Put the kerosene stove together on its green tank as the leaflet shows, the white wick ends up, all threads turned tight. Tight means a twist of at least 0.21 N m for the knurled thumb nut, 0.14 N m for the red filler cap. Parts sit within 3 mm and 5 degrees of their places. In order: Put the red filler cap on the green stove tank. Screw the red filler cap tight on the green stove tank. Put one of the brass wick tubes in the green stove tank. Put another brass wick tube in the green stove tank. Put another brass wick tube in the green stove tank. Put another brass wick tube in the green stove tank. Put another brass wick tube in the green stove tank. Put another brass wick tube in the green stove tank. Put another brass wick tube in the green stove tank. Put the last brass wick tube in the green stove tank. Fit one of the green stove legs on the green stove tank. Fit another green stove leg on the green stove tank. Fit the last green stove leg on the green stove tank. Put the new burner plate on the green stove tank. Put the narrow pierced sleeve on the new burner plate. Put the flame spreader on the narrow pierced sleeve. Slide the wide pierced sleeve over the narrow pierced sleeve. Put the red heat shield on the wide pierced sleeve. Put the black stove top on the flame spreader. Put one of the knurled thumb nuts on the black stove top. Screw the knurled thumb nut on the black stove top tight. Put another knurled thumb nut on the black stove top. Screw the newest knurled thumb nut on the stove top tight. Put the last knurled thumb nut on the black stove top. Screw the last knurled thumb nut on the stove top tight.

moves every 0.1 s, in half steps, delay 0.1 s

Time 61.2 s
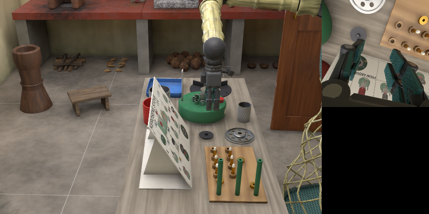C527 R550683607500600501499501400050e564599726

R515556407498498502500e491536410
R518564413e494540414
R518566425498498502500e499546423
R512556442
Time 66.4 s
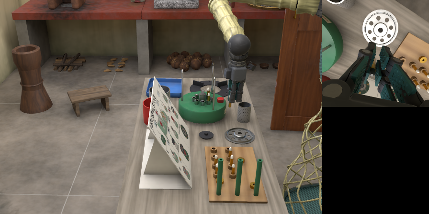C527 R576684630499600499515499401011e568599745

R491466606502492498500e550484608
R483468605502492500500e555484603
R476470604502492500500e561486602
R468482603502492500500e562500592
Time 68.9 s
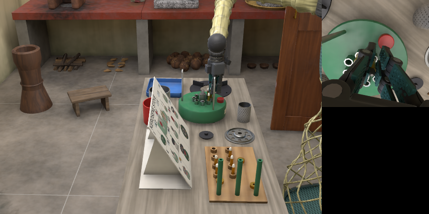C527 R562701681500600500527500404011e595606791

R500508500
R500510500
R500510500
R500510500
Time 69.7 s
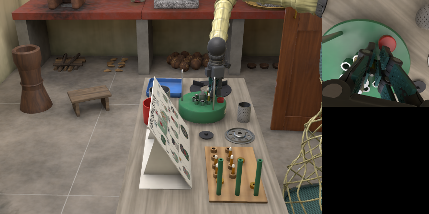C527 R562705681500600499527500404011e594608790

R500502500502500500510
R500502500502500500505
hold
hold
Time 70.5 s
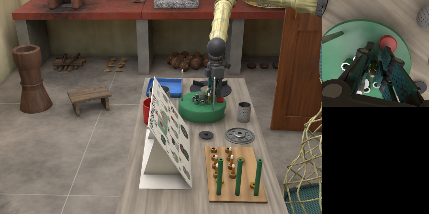C527 R562705681500600500527500404016e594608790

R502458498
R501448496
R513452480500496500500e497488496
R532466457500492500500
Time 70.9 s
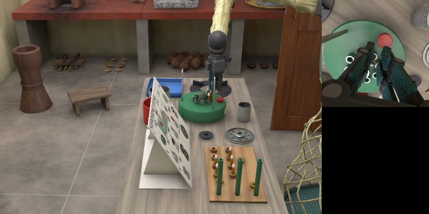C527 R562696680499600500528500404016e595604791

R547484433500488500500
R553496416500484500500
R553508406500484498500e442504421
R549514402500482498500e442514415
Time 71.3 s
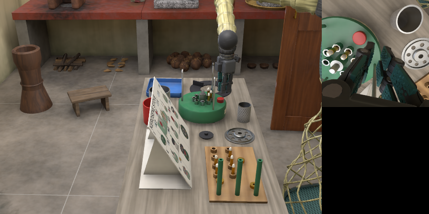C527 R572693665499600500537500407016e588603782

R541516401500482500534e442516407
R534516400500482500500
R526516397500482500500
R519518394500482500500
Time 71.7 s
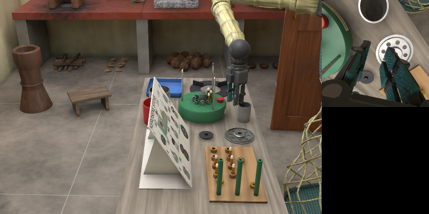C527 R581697643500600501550501413042e575605761

R507516394498482500500e461520396
R499516395498482500500e467520398
R491518394498482500500
R483516395498482500500
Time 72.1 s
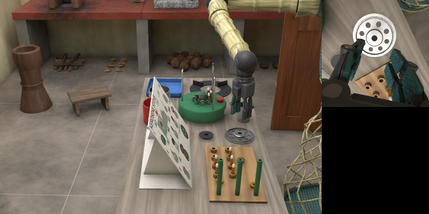C527 R582701620500600501561501421050e566608736

R475516396498482500500e485518405
R468516402498482500500e491522408
R462516406498484500500e494518414
R460512415498486502500e497512422
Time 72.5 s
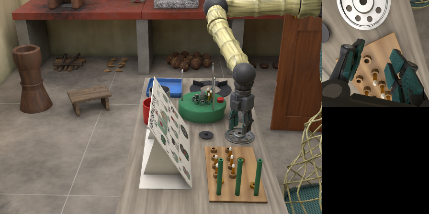C527 R577704597501600501572500430050e562612714

R466512432498488502500e500516439
R471504452498492502500e500506460
R482504472498494502500e501504476
R488502486e501504490
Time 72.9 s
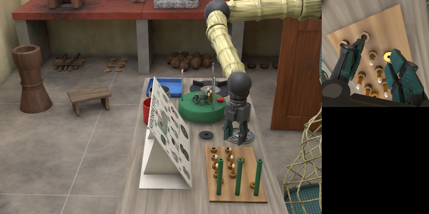C527 R570707583500600500577500436050e562615698

R493500493
R498502498500500500500
hold
R500500500
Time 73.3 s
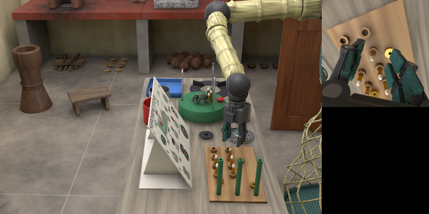C527 R569707582500600500577500437050e562615697

hold
R500506500500500500480
R500516500
R500530502
R500542502
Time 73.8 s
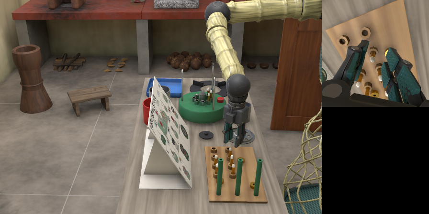C527 R569708582500600500577500437030e562616697

R500544500
R500536500
R500524500
R502514500
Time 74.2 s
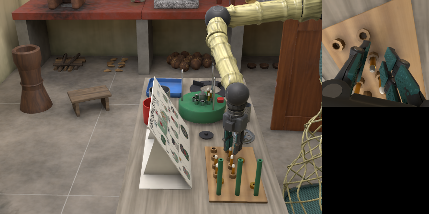C527 R569717582500600500577500437030e562621696

hold
hold
R500500498500500500470
hold
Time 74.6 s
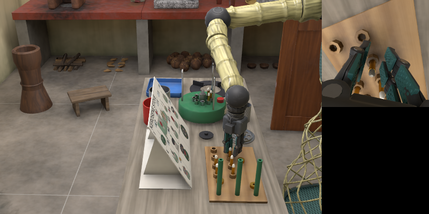C527 R569719582500600500577500437030e562622696

R500500500
hold
hold
hold
R500482500
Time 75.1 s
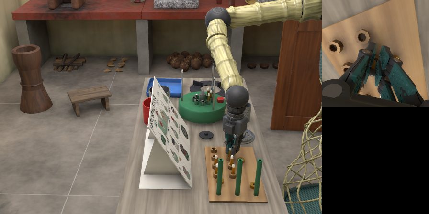C527 R569719582500600500577500437011e562622696

R498464502
R490446516500496500500e497474523
R478438533500494500500
R464440558500490500500
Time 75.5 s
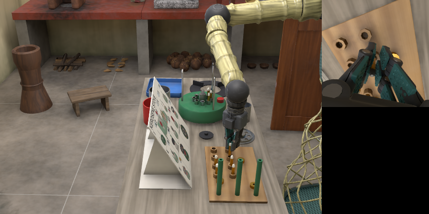C527 R568712584499600500578501438011e562618698

R456450575500486498500
R452460586500484498500
R450466590502484500500e506474588
R453472594502484500500e511484591
